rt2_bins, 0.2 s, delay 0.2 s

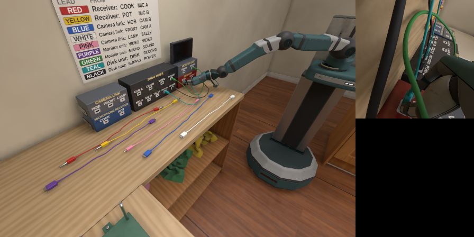R 595 -678 41, 2 -92 -38, 100 1 4, 4, tips 17 32 125, 16 59 126, 7 45 63. Base. Camera 1400 -29 540, -58 -53 -62, -67 74 0

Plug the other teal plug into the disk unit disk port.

0 128 132 128 128 128 128 255 128 128 128 128 128 128 128 128 128 128 128 128
